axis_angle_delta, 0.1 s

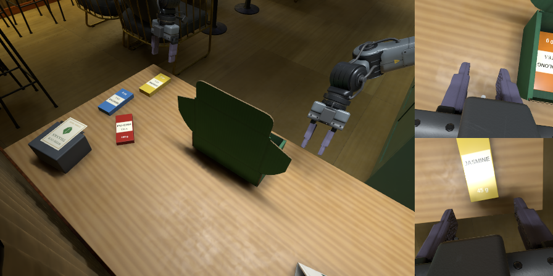R 127 -430 117, 24 -1 -97, -2 -100 0, 78. L 225 221 124, 60 6 -80, -3 -100 -9, 38. Base. Camera 775 205 678, -55 -34 -77, -57 82 5

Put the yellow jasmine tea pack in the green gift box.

right position: 1.4 0.1 -1.4; rotation: -0.96 0.22 -0.19 0.1
left position: 0.0 -0.1 0.0
base: 0.0 0.0 0.0
